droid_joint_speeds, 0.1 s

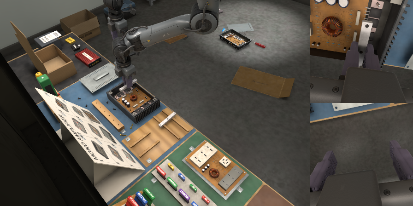R joints -53 12 -12 124 8 -70 9, 110 -220 172, 0 0 -100, 0 -100 0, 94. L joints -8 -1 -52 76 22 -70 31, 223 -38 71, 0 0 -100, 1 -100 0, 13. Torso joints 767. Base. Camera 645 706 868, -40 -53 -75, -74 66 -7

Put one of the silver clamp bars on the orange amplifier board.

[0.00, 0.00, 0.01, 0.00, -0.01, 0.00, 0.00, 0.00, 0.03, -0.05, 0.02, -0.08, -0.02, 0.03, 0.00, 0.91, 0.000, 0.000, 0.000, 0.00]
